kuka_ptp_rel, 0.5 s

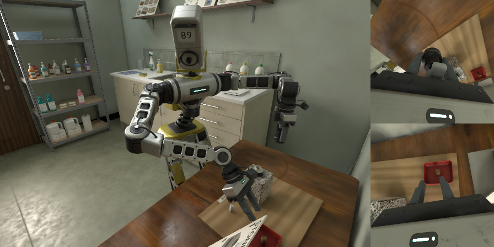R joints 73 39 -87 89 -129 52 44, 601 -143 103, 59 19 -78, 31 -95 0, 36. L joints 93 43 -86 99 -86 96 109, 455 185 216, -1 0 -100, 80 -61 -1, 48. Torso joints 368. Base. Camera 871 -566 626, -77 48 -41, 54 84 -2

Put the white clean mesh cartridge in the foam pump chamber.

R: PTP_REL {A1 -3.15, A2 8.24, A3 -2.00, A4 19.99, A5 -8.40, A6 5.30, A7 10.74}
R: GRIP(40.4)
L: PTP_REL {A1 0.03, A2 -0.01, A3 0.02, A4 -0.08, A5 0.04, A6 0.03, A7 -0.07}
L: GRIP(38.1)
